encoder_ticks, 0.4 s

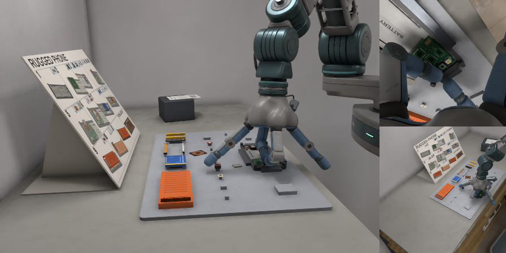R joints 46 -98 30 109 -1 33 -45, 428 206 5, 7 11 -99, -12 99 10, 9, tips 0 -14 126, 125 0 138, 0 14 127, -124 0 138. Torso joints 537. Camera 524 933 286, 9 -97 -24, -100 -8 -4
2571,938,2392,3287,2040,2427,1540,9,0,-14,126,125,0,138,0,14,127,-124,0,138,537

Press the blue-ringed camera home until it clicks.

2569,939,2407,3289,2040,2410,1540,10,0,-14,127,124,0,138,0,14,127,-124,0,138,537
